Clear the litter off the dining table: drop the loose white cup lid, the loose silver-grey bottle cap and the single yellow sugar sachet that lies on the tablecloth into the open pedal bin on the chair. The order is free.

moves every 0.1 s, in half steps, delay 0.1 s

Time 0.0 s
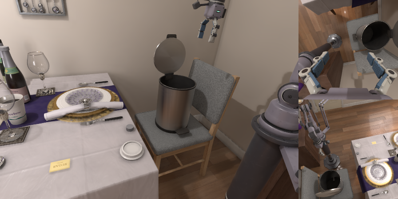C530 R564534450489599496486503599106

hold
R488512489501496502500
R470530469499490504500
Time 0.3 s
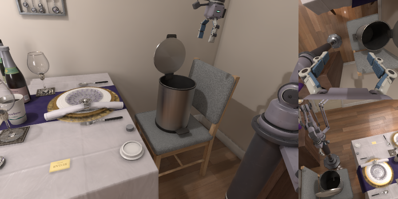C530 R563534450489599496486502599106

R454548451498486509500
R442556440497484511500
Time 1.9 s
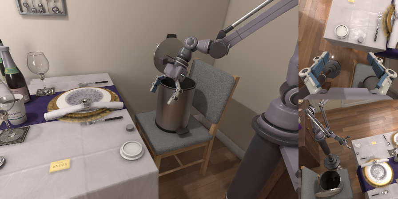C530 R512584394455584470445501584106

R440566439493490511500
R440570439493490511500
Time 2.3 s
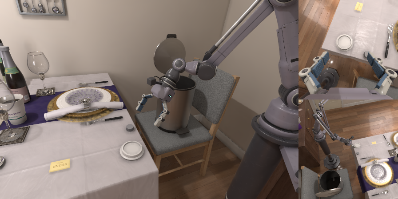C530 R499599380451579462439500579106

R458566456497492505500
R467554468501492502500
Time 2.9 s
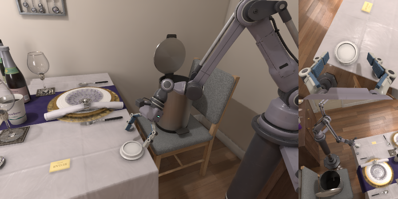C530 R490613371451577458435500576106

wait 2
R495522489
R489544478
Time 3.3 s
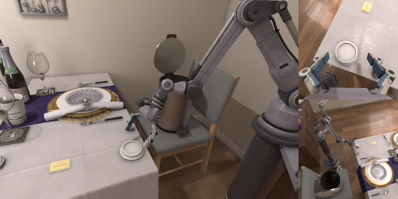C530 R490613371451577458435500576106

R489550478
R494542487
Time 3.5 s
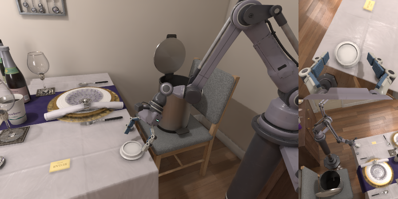C530 R489618368451577458435500576106

R496526495
R498512499500500500485
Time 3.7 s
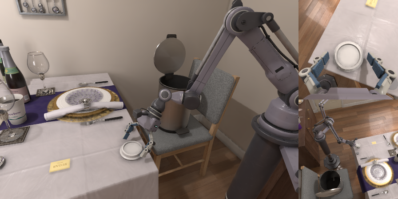C530 R488623367451577458435500576106

R498504499
R498500499
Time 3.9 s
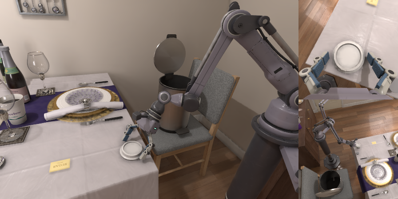C530 R488624367451577458435500576106

hold
hold
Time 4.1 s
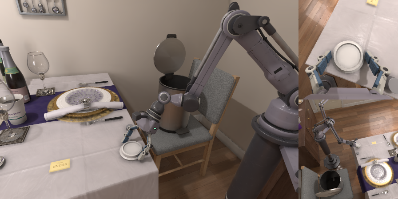C530 R487624366451577458435500576095

R500470500500500500494
R500440500
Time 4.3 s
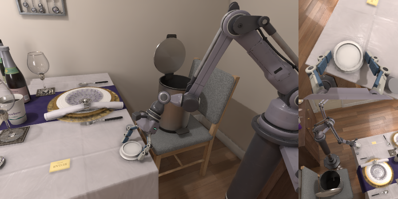C530 R487624366451577458435500576095

R500422500
R499414498
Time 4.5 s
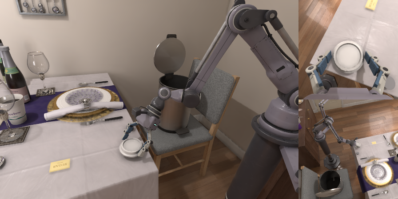C530 R487618366452577458435500576095

R499416498
R500428500
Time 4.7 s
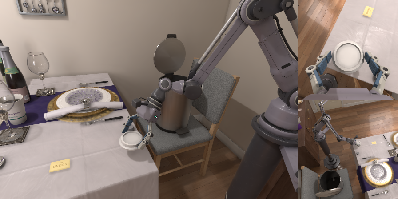C530 R487609366452577458435500576095

R500456500
hold
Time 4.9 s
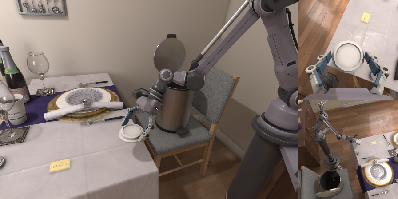C530 R488600366452577458435500576095

hold
hold
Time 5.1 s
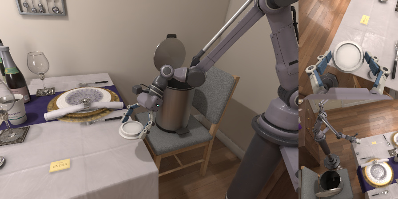C530 R488599366451577458435500576095

hold
R515498535500508500500
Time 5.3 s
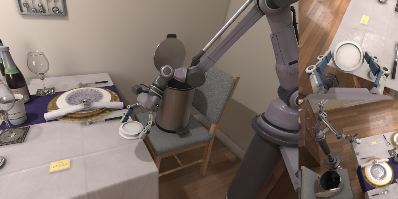C530 R488599366451577458435500576095

R532496570500518500500
R544496589498524501500
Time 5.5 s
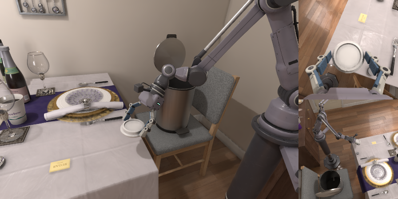C530 R490598371449577460438500579095

R547496599500528500500
R548496603500532500500
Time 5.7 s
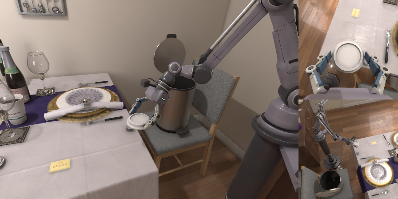C530 R495598381446576465446500584095

R548496603500534500500
R550498604500534500500
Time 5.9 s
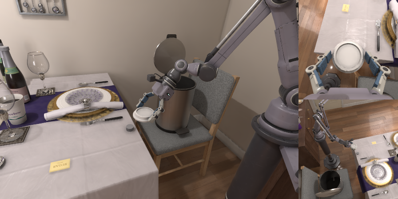C530 R500597393442576471457501590095

R550498602501534502500
R548498603501536502500
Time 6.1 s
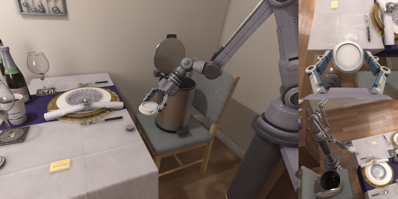C530 R504597401439576477465501594095

R548496603502538499500
R550496602502538499500
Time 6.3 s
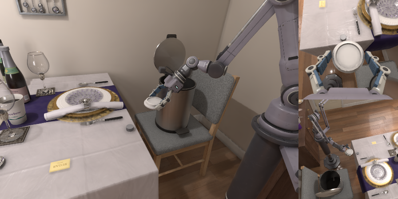C530 R510597415435575488482501598095

R550498604501538502500
R548498604501536502500
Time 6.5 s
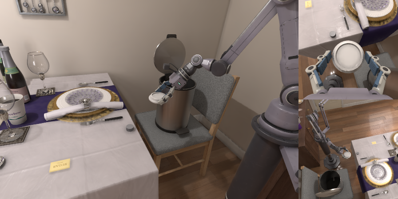C530 R514596424434575495493500600095

R550498602500536500500
R550498602502536499500
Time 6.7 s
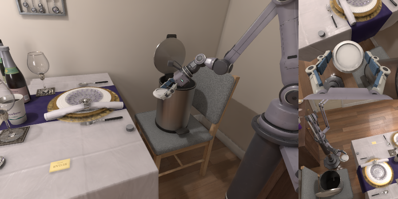C530 R521596438434575506510501600095

R550500602502536501500
R550500602501536502500
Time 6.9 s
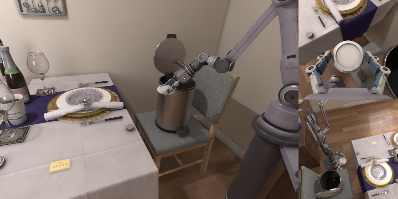C530 R526596449435574515523500597095

R550500604500534500500
R550502602502532499500
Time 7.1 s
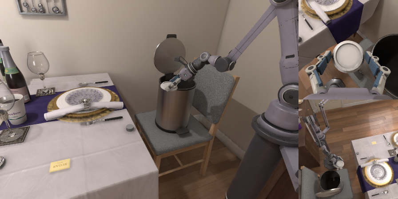C530 R530596457436574522533501594095

R549504600502532501500
R550504602502530501500
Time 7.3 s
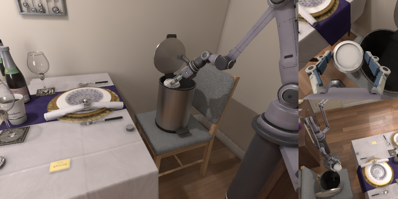C530 R537596472440574531547500588095

R550506602502528499500
R549514598500526500500
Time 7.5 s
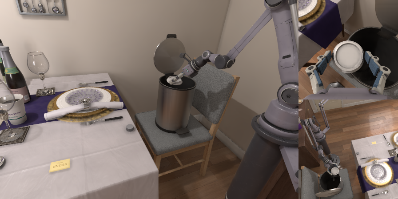C530 R542597483444573538556500583095

R547522594500524500500
R539530574502518499500
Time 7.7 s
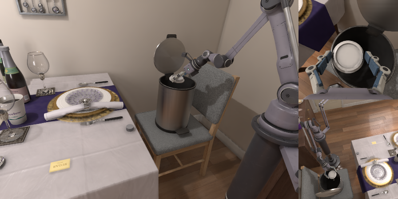C530 R547599494447573543564501577095

R526534553502512499511
R512524526
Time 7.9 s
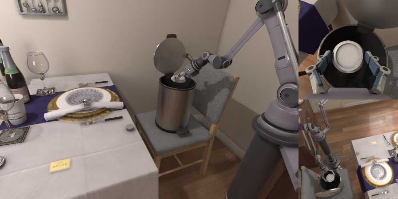C530 R551602501450573546568500573095

hold
R501500498
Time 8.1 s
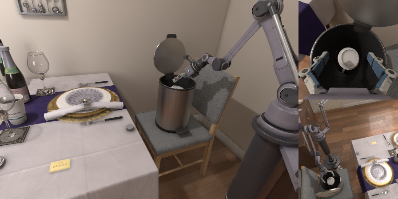C530 R552604503451573547569500572106

hold
hold
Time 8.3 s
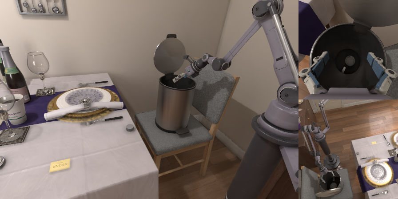C530 R552604503451573547569500572106

hold
R485478477500496500500
R469458453500490500495
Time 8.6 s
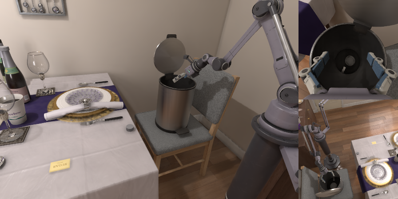C530 R552604503451573547569500572106

R456454432500484500500
R447460416500482500491
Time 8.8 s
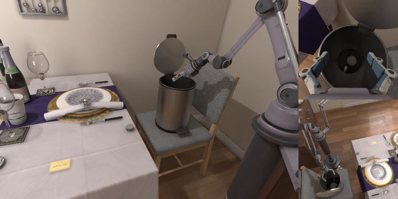C530 R549600498449573546567500575102

R442470407500478500500
R442480405500476500493
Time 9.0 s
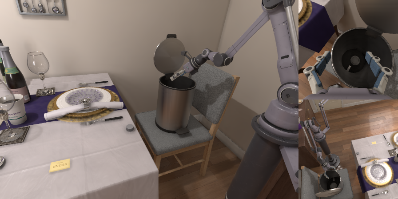C530 R544595489446573542561500579094

R442488405498476501500
R441492403498476499493
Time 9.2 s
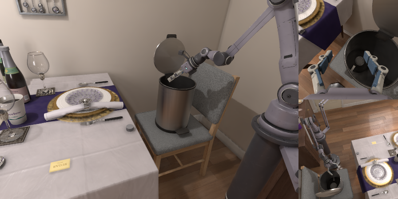C530 R539593481444573538556500583091

R439496403499474498500
R439502403500472500492
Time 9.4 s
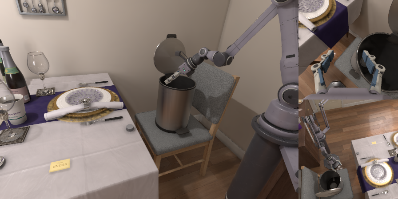C530 R531592468440574531546500589080

R441506403498472501500
R442508405498472501493
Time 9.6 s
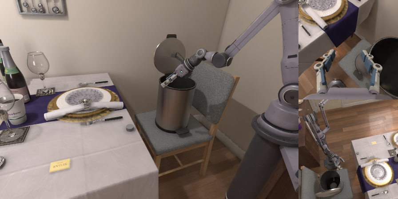C530 R525592457438574525537499593072

R439510403500472500500
R440514405500472500497
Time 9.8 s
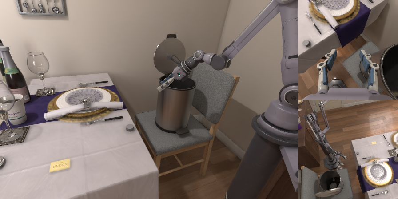C530 R519593446436574518527500596065

R440518405498472501500
R440522407498472501500
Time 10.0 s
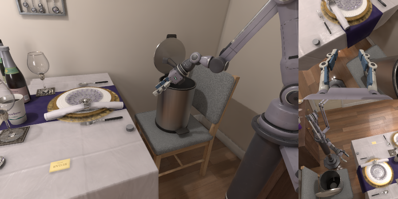C530 R512594436434574512517499599062

R439526408499472498500
R439530408499474498500
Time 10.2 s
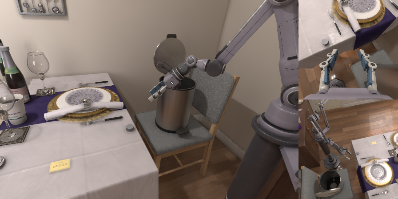C530 R506597426433574505507500600062

R440536412500476500500
R443540421498476501500
